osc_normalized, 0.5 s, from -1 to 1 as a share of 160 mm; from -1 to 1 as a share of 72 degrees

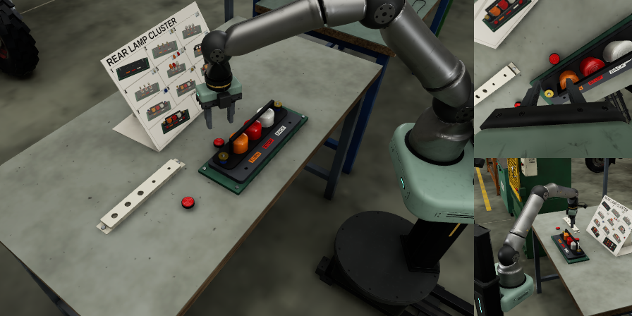R 666 49 126, 0 0 -100, -88 -48 0, 52. Base. Camera 566 834 810, 5 -69 -73, -100 -7 1

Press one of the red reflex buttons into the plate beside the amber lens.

[0.044, -0.174, -0.424, 0.001, 0.001, 0.299, 0.06, 0.000, 0.000, 0.000]
